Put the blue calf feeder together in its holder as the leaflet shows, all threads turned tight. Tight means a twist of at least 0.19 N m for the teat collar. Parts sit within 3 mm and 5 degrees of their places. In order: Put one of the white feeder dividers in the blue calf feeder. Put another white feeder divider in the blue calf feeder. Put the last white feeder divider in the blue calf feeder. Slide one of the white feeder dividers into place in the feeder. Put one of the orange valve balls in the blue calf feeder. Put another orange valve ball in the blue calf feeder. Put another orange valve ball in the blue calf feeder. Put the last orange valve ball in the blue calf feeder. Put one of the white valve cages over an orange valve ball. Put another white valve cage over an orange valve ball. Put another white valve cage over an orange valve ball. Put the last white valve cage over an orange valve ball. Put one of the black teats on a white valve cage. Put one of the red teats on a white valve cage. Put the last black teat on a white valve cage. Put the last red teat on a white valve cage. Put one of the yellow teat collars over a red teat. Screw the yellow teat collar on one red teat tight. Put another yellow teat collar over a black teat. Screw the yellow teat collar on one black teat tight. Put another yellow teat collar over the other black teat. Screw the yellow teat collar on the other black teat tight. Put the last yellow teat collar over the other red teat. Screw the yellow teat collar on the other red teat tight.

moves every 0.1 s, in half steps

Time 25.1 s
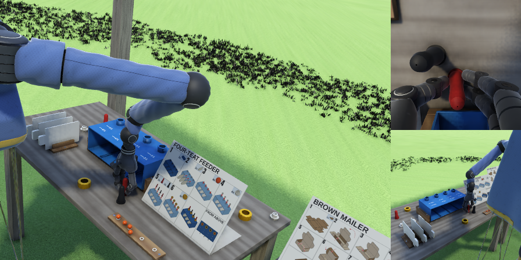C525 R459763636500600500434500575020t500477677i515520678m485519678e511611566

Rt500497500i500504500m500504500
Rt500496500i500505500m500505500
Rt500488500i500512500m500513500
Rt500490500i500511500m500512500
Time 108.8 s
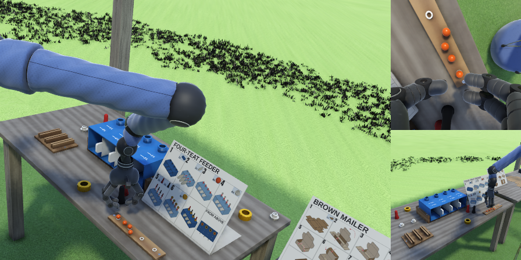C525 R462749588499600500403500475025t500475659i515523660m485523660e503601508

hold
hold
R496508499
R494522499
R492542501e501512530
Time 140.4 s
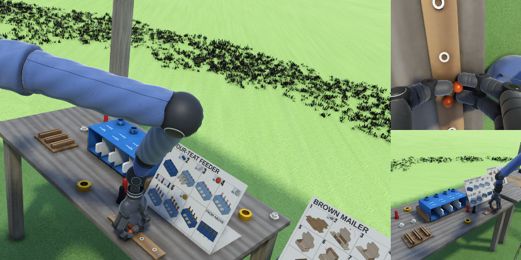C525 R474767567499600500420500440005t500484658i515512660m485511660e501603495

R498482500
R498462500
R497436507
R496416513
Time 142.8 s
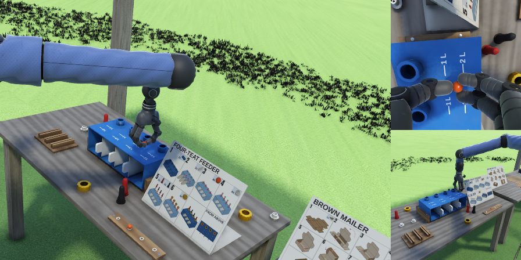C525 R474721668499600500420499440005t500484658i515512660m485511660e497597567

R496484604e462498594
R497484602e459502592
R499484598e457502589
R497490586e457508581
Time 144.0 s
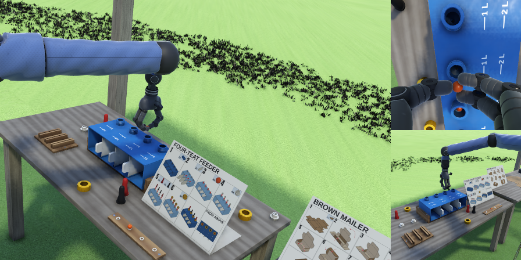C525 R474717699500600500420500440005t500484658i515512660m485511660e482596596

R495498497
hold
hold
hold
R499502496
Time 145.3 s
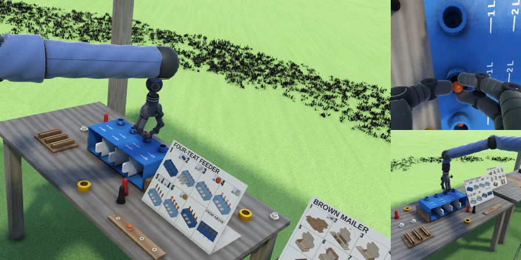C525 R476726697500600500420500440005t500484658i515512660m485511660e483601595

Rt500502500
Rt500501500i500499500m500499500
Rt500499500i500501500m500501500
Rt500498499i500502500m500502500
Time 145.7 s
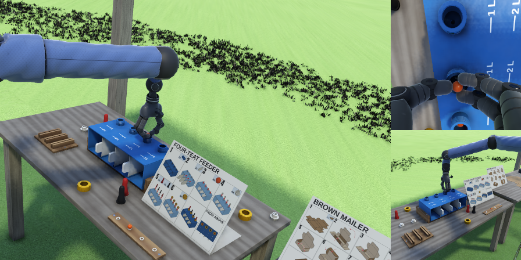C525 R476726697500600500420500440006t500483659i515513661m485512660e483601595

Rt500497500i500504500m500504500
Rt500496500i500505500m500505500
Rt500492500i500510500m500510500
Rt500495500i500507500
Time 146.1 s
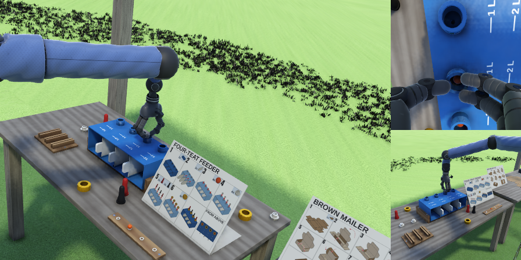C525 R476726697500600500420500440017t500478659i515518660m485517660e483601595

hold
Rm500502500
hold
hold
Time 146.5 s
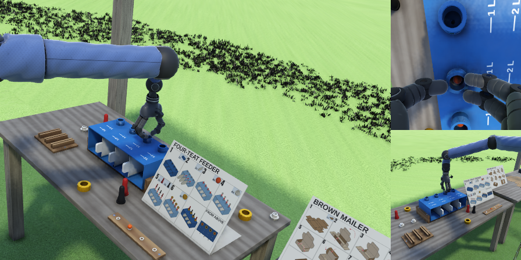C525 R476726697500600500420500440025t500476658i515523661m485523660e483601595

hold
hold
hold
hold
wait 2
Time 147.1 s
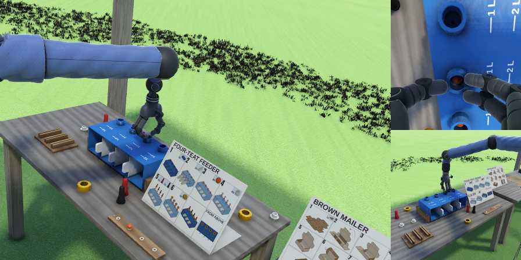C525 R476726697500600500420500440025t500476658i515523661m485523660e483601595

R498484490
R497472480
R496466454
R496468428
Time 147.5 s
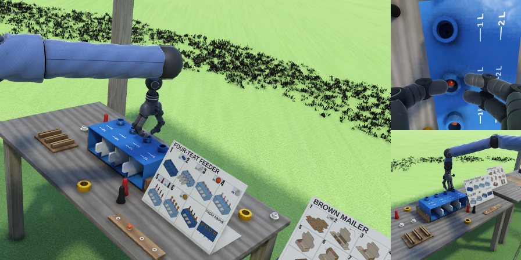C525 R476721690500600500420500440025t500476658i515523661m485523660e486598590

R496480407e538486428
R496494397
R496504395
R494512394
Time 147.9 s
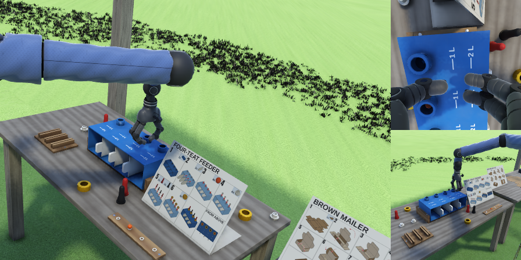C525 R475720668500600501420501440025t500476658i515523661m485523660e495596570

R494512395
R496514393
R496514393e521506413
R496514393e518502416
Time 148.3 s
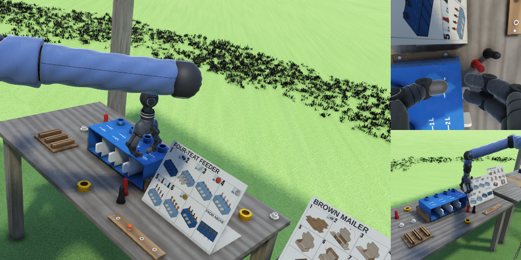C525 R475723648500600501420500440025t500476658i515523661m485523660e501598550

R496514393e515502412
R494512394
R496514393
R496514395
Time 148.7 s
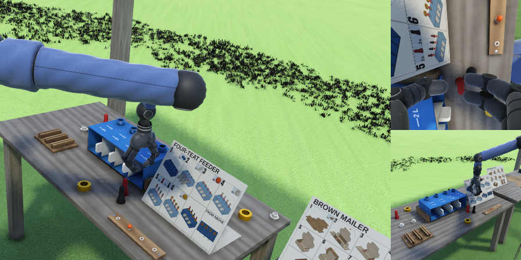C525 R474727621500600501420500440025t500476658i515523661m485523660e504598529

R496516395
R494518394
R494520395
R494524397e491496414
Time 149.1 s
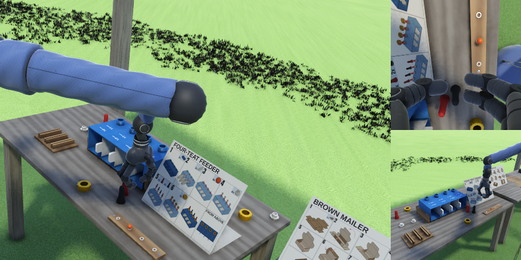C525 R474732598500600500420500440025t500476658i515523661m485523660e503599508

R495534399
R496542405
R496554417
R497558436
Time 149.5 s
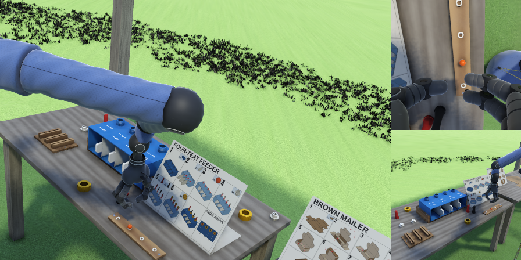C525 R473741581500600500420500440025t500476658i515523661m485523660e501599493

R497550458
R496536478
R497516492
hold
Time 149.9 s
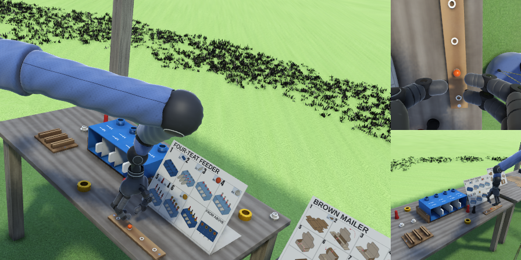C525 R473750575499600500420500440024t500476658i515523661m485523660e501600491

hold
hold
R498508498
R498522498
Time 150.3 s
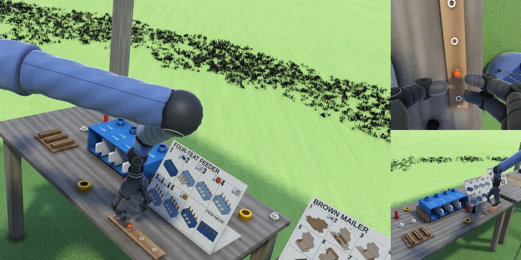C525 R473751575499600500420500440024t500476658i515523661m485523660e501600492

R498542500
R498556500
R498556498
R498548498e504514534
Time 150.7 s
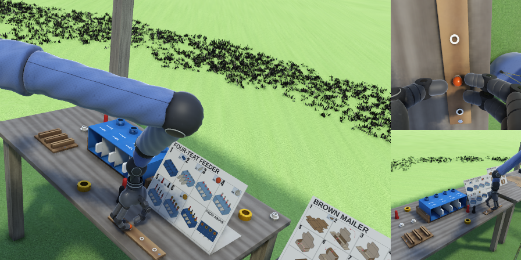C525 R473764575499600500420499440024t500476658i515523661m485523660e502604498

R498532498
R498514500
R497504496
hold
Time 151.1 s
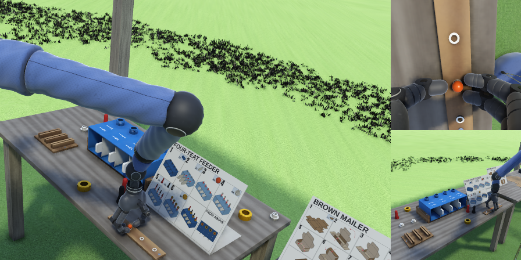C525 R473767575499600500420500440024t500476658i515522660m485522660e502605502

hold
Rt500505500i500496500m500495500
hold
hold
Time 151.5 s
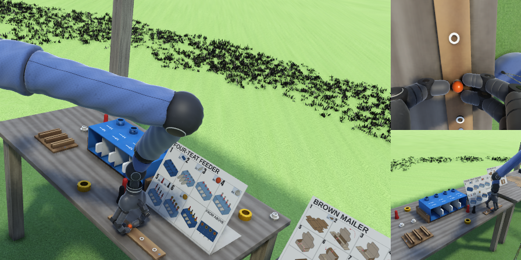C525 R473767575499600500420500440017t500480658i515519659m485519659e502605502

Rt500503501i500496501m500496501
Ri500496501m500496501
Rt500503501i500496501m500496501
Rt500503500i500495500m500495500
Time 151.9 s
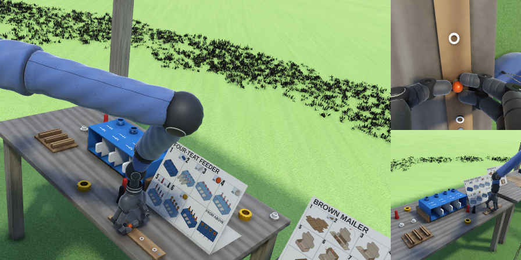C525 R473767575499600500420500440010t500482659i515515660m485515660e502605501

Rt500504500i500495500m500495500
Rt500499500i500501500m500495500
Ri500501500m500495500
Rt500500499i500499500m500500499
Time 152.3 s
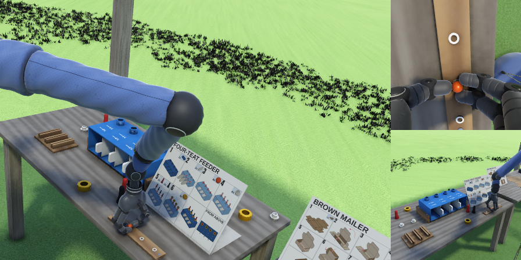C525 R473767575499600500420500440007t500482658i515514659m485510660e502605501

Rt500503500i500498500m500500499
Rt500504499i500497500
Rm500499500
Ri500497499
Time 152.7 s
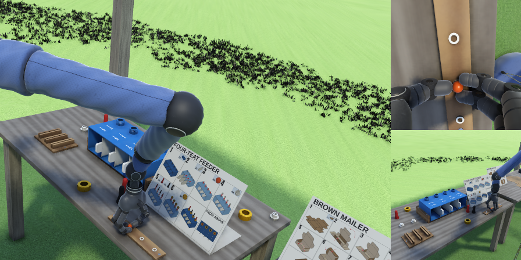C525 R473767575499600500420500440006t500484658i515514659m485511659e502605502

Rm500498499
hold
hold
R496486503
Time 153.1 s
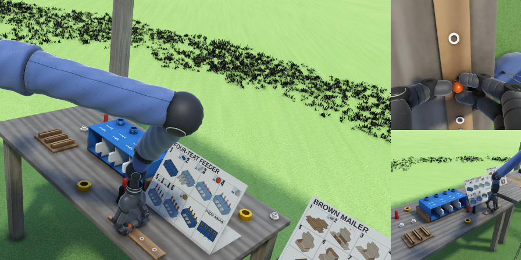C525 R473767575499600500420500440006t500484658i515514659m485510659e502605502

R494470511
R485452531
R476442549
R469442566
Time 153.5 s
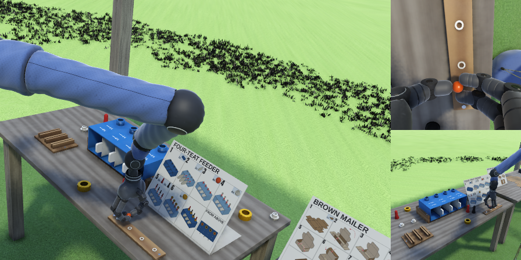C525 R470758581499600501420500440006t500484658i515514660m485510659e503604502

R465448579
R462454584
R462458586e504498583
R460460586
